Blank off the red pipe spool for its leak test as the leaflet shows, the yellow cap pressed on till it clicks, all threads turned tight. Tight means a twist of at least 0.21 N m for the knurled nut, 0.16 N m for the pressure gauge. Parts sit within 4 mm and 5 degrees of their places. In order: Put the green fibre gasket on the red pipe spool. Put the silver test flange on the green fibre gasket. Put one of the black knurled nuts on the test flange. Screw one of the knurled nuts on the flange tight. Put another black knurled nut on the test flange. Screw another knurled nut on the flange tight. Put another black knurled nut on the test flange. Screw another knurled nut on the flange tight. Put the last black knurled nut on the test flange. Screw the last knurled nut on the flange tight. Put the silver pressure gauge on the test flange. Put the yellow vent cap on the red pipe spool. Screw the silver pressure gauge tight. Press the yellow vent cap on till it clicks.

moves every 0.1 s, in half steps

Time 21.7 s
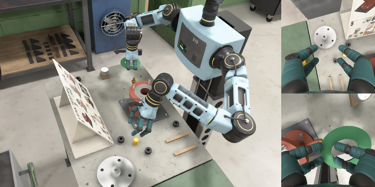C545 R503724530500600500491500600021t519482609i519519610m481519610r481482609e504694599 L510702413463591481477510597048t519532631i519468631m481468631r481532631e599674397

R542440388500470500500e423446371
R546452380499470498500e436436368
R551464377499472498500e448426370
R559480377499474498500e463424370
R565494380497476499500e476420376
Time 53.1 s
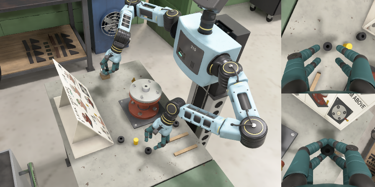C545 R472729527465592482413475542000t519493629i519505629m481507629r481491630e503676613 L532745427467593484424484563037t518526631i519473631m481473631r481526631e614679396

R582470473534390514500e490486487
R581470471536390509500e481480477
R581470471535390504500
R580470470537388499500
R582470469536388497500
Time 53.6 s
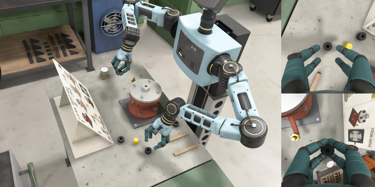C545 R488723521475595482412469464000t519493629i519505629m481507629r481491630e500673609 L532745427467593484424484563037t518526631i519473631m481473631r481526631e614679396

R583470470535388495500
R587470470534390494500
R592470470533392492500
R593470469530392491500
R597470467527394490500
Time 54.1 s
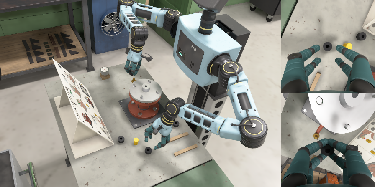C545 R504718516488599489456485411000t519493629i519505629m481507629r481491630e492670595 L532745427467593484424484563037t518526631i519473631m481473631r481526631e614679396

R602472463526396489500e470478397
R606474463522404489500
R605482464516414488500
R584500472509438492500
R555518483503460493500
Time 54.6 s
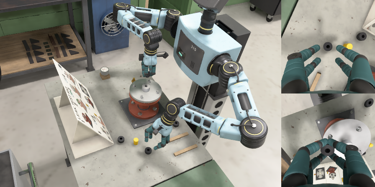C545 R526714508499600500521500402000t519493629i519505629m481507629r481491630e488667575 L532745426467593484424484563037t518526631i519473631m481473631r481526631e614679396

R529522494
R512516500501492497500
R504508502
hold
hold
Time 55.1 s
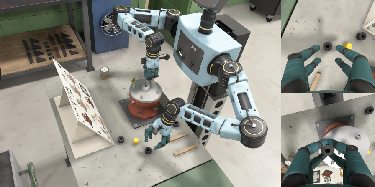C545 R528717507500600500526500403000t519493629i519505629m481507629r481491630e488668572 L532745427467593484424484563037t518526631i519473631m481473631r481526631e614679396

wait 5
R500498504
hold
hold
hold
hold
R503500501500496500500
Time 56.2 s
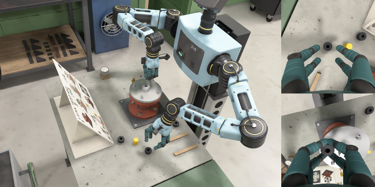C545 R528717508500600500526500403000t519493629i519505629m481507629r481491630e488668572 L532745427467593484424484563037t518526631i519473631m481473631r481526631e614679396

R503502501500492500500
R503502501500486500500
R503502501500484500500
R503504501498486501500
R503508501
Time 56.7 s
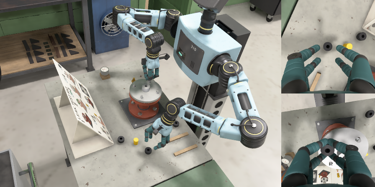C545 R528717507500600500534500406000t519493629i519505629m481507629r481491630e487669572 L532745427467593484424484563037t518526631i519473631m481473631r481526631e614679396

R501510502
R501510502500498500500
R501510502
R501512502
R502512503
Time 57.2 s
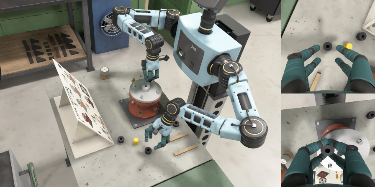C545 R528720507500600500536500407000t519493629i519505629m481507629r481491630e487670572 L532745427467593484424484563037t518526631i519473631m481473631r481526631e614679396

R502512503
R501510502
R501498502
hold
hold
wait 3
